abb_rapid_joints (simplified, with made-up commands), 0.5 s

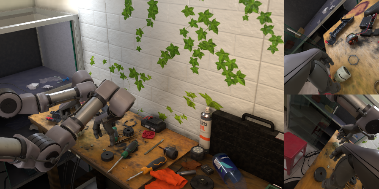R joints 45 -12 67 29 -105 -72, 601 -63 796, 1 0 -100, 0 100 0, 67, tips 15 6 125, 24 88 126, 5 88 126, -11 40 66, -27 37 60. L joints 57 -15 32 -28 -108 111, 613 173 770, -11 -23 -97, 25 -95 19, 56, tips 15 -11 124, 24 -82 125, 5 -82 125, -11 -40 66, -27 -38 59. Torso joints 328. Base. Camera -5 -890 1462, 64 64 -43, 70 -71 -3
T_ROB_R: MoveAbsJ [45.4,-12.0,66.8,29.1,-104.7,-72.3], v10, fine, tool0;
T_ROB_R: g_MoveTo 67.4;
T_ROB_R: Set_thumb [14.6,5.6,124.7];
T_ROB_R: Set_index [24.2,87.8,125.6];
T_ROB_R: Set_middle [5.0,88.2,125.5];
T_ROB_R: Set_ring [-11.3,39.8,66.1];
T_ROB_R: Set_little [-27.0,37.4,59.6];
T_ROB_L: MoveAbsJ [56.5,-15.3,32.0,-28.3,-108.3,110.7], v10, fine, tool0;
T_ROB_L: g_MoveTo 55.6;
T_ROB_L: Set_thumb [15.3,-11.4,124.3];
T_ROB_L: Set_index [23.7,-82.0,125.3];
T_ROB_L: Set_middle [5.0,-81.9,125.5];
T_ROB_L: Set_ring [-11.3,-40.4,66.0];
T_ROB_L: Set_little [-27.1,-37.8,59.1];
Set_torso [328.4];
Set_base [0.0,0.0,0.0];

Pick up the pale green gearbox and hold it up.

T_ROB_R: MoveAbsJ [45.5,-12.0,66.7,29.1,-104.6,-72.3], v10, fine, tool0;
T_ROB_R: g_MoveTo 67.7;
T_ROB_R: Set_thumb [14.7,6.0,124.7];
T_ROB_R: Set_index [23.8,87.4,125.6];
T_ROB_R: Set_middle [5.0,88.5,125.6];
T_ROB_R: Set_ring [-11.5,39.8,66.3];
T_ROB_R: Set_little [-27.3,37.3,59.7];
T_ROB_L: MoveAbsJ [56.5,-15.5,26.7,-27.9,-103.6,112.7], v60, fine, tool0;
T_ROB_L: g_MoveTo 55.9;
T_ROB_L: Set_thumb [15.3,-11.2,124.3];
T_ROB_L: Set_index [23.6,-82.2,125.3];
T_ROB_L: Set_middle [5.0,-82.0,125.5];
T_ROB_L: Set_ring [-11.5,-40.6,65.4];
T_ROB_L: Set_little [-27.1,-37.8,59.2];
Set_base [0.2,0.2,0.0];
